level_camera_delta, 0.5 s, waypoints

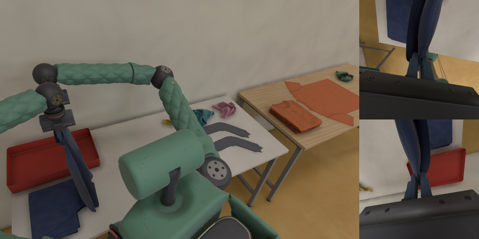R -463 700 790, 1 100 0, -89 1 -45, 8. L -400 700 664, 0 100 0, 89 0 46, 8. Base. Camera 1990, 6 65 76, 100 -9 0

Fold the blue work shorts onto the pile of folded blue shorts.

R488502494500496501498 L490502496500496500497 B500500500
